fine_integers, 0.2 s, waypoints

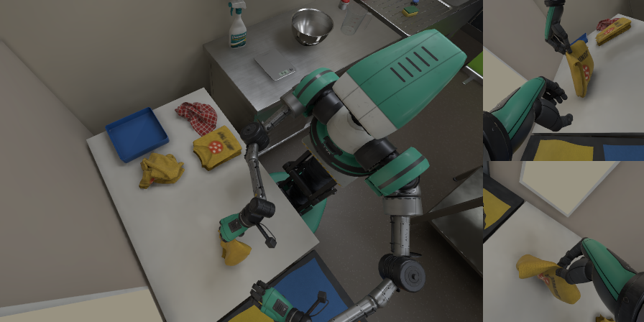R 581 57 1020, -1 0 -100, 99 -14 -1, 0, tips 16 37 125, 20 52 126, 8 50 126, -12 47 122, -28 49 109. L 581 266 973, 12 -32 -94, -33 88 -34, 33, tips 15 -23 124, 21 -71 125, 4 -71 125, -12 -72 122, -27 -73 109. Base. Camera 658 155 1916, -28 -34 -90, -83 55 5
58056,5709,101966,-23660,-20596,91,0,1610,3685,12532,2037,5180,12604,831,5045,12575,-1226,4706,12157,-2752,4886,10927,58099,26596,97288,-5420,29836,-5274,3292,1466,-2282,12407,2067,-7075,12517,420,-7073,12547,-1229,-7153,12170,-2731,-7337,10940,0,0,0

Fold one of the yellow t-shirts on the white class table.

58181,5624,102261,-23661,-20600,83,0,1911,7372,10731,1931,3180,11701,492,4007,12076,-1247,4723,12121,-2738,4914,10919,58131,26591,97330,-5635,29800,-5205,3304,1478,-2264,12409,2065,-7081,12515,423,-7080,12544,-1226,-7159,12167,-2727,-7356,10940,-34,1,0
